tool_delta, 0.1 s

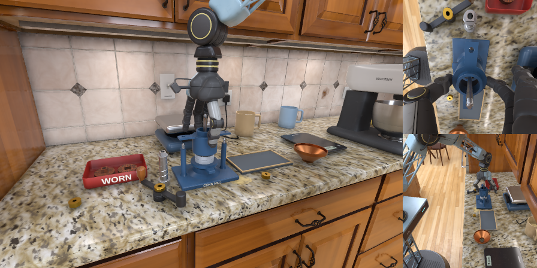R 15 184 551, 0 100 0, -37 0 93, 66, tips 0 -47 175, 30 99 175, 0 43 177, -30 94 177. Camera 1234, 0 31 95, 100 -2 0

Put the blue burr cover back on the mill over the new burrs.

R500500516500500500485t500534491i500500500m500452480r500500500
